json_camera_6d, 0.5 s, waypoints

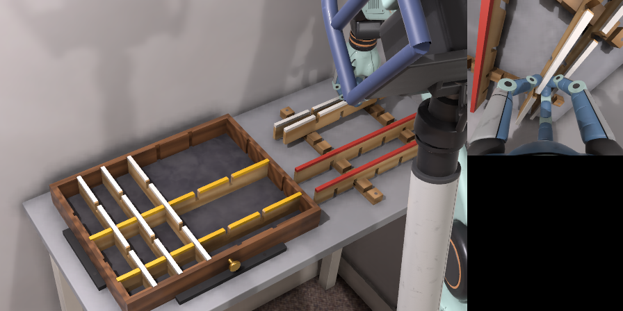R 270 -130 1706, -3 73 69, -54 -59 60, 2, tips 0 -14 145, 6 4 144, -4 4 145. Base. Camera 1137, 3 -72 -69
{"arm": {"position": [0.270, -0.130, 1.706], "rotation": [-0.838, 0.355, -0.413, -0.544, -0.589, 0.597], "gripper": 0.002, "thumb": [0.000, -0.014, 0.145], "index": [0.006, 0.004, 0.144], "middle": [-0.004, 0.004, 0.145]}, "base": [0.000, 0.000, 0.000]}

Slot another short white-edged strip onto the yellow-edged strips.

{"arm": {"position": [0.258, -0.156, 1.663], "rotation": [-0.870, 0.319, -0.376, -0.492, -0.611, 0.620], "gripper": 0.027, "thumb": [0.000, 0.012, 0.129], "index": [-0.022, -0.013, 0.119], "middle": [0.025, -0.015, 0.117]}, "base": [0.000, 0.000, 0.000]}
